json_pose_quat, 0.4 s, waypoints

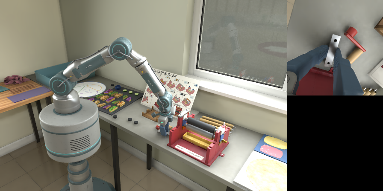R -318 -502 17, 9 -15 -99, 51 -84 17, 21. Base. Camera -1252 244 838, 77 -48 -43, -53 -85 0
{"arm": {"position": [-0.318, -0.502, 0.017], "rotation": [0.083, 0.959, 0.270, 0.024], "gripper": 0.021}, "base": [0.000, 0.000, 0.000]}

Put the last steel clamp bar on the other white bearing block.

{"arm": {"position": [-0.322, -0.503, 0.127], "rotation": [0.060, 0.875, 0.480, 0.032], "gripper": 0.010}}
